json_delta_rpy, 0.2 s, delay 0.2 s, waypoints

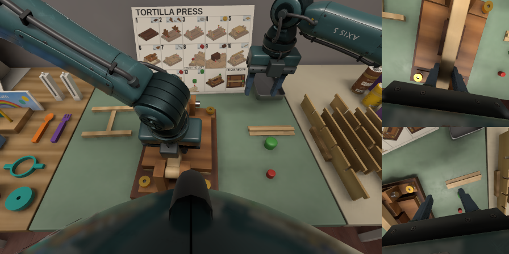R 520 -197 154, 0 0 -100, -6 -100 0, 62. L 347 35 126, 27 -1 -96, -6 -100 0, 30. Base. Head 0 51. Camera 105 0 501, 63 0 -78, 0 -100 0

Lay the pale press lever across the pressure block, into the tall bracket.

{"right": {"position": {"x": 0.0, "y": 0.5, "z": -0.5}, "rotation": {"roll": -0.3, "pitch": 0.4, "yaw": -0.1}}, "left": {"position": {"x": 1.0, "y": -1.0, "z": 3.0}, "rotation": {"roll": 0.6, "pitch": 0.1, "yaw": 0.4}, "grip": 0.01}, "base": {"forward": -0.1, "left": 0.0, "turn_left": 0.0}, "head": {"pan": 0.1, "tilt": -0.2}}
